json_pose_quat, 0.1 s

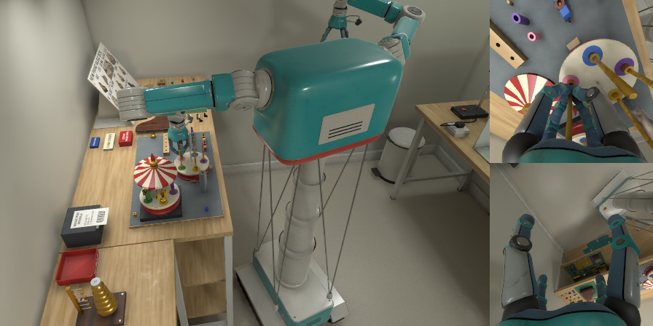R 447 -370 381, 0 0 -100, 0 100 0, 126, tips 0 -73 123, 72 0 123, 0 72 123, -72 0 123. L 323 417 94, 0 0 -100, -11 -99 0, 1, tips 0 6 124, 8 0 123, 0 -9 123, -8 0 123. Base. Camera -811 673 1010, 68 -33 -65, -42 -91 2
{"right": {"position": [0.447, -0.370, 0.381], "rotation": [0.001, 0.000, -1.000, 0.000], "gripper": 0.126, "thumb": [0.000, -0.073, 0.123], "index": [0.072, 0.000, 0.123], "middle": [0.000, 0.072, 0.123], "ring": [-0.072, 0.000, 0.123]}, "left": {"position": [0.323, 0.417, 0.094], "rotation": [0.001, 0.999, -0.054, -0.001], "gripper": 0.001, "thumb": [0.000, 0.006, 0.124], "index": [0.008, 0.000, 0.123], "middle": [0.000, -0.009, 0.123], "ring": [-0.008, 0.000, 0.123]}, "base": [0.000, 0.000, 0.000]}

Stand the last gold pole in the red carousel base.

{"left": {"gripper": 0.005, "thumb": [0.000, 0.008, 0.124], "index": [0.010, 0.000, 0.123], "middle": [0.000, -0.012, 0.123], "ring": [-0.010, 0.000, 0.123]}}
